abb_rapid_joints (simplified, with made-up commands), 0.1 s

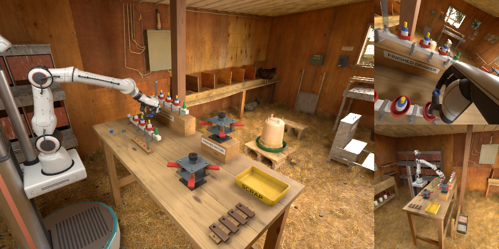R joints 14 2 105 5 39 -17, 660 -83 1013, 9 16 -98, 97 -24 5, 7, tips 25 46 155, 25 85 156, 9 64 89, -14 60 79, -31 60 72. Torso joints 402. Base. Camera 77 -1236 1522, 56 72 -41, 79 -61 0
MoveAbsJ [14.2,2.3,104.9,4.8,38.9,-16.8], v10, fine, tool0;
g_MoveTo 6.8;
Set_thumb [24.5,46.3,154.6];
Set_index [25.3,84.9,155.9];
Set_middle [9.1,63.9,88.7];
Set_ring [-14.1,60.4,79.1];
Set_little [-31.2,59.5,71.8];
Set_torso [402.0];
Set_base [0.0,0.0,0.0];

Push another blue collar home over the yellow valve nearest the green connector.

MoveAbsJ [18.5,2.1,103.4,14.5,46.7,-37.9], v400, fine, tool0;
g_MoveTo 0.0;
Set_thumb [26.5,61.1,148.3];
Set_index [27.8,72.4,149.6];
Set_middle [9.1,64.0,88.6];
Set_ring [-14.5,60.0,79.1];
Set_little [-30.4,59.2,72.3];
